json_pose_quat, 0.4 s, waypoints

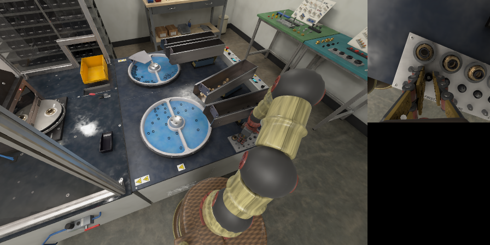R 362 -377 14, 0 0 -100, 42 -91 0, 16. Base. Camera 44 162 903, 55 -19 -81, -33 -94 0
{"arm": {"position": [0.362, -0.377, 0.014], "rotation": [0.000, 0.977, 0.215, -0.002], "gripper": 0.016}, "base": [0.000, 0.000, 0.000]}

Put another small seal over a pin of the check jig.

{"arm": {"position": [0.362, -0.377, 0.011], "rotation": [0.000, 0.977, 0.215, -0.001], "gripper": 0.022}}
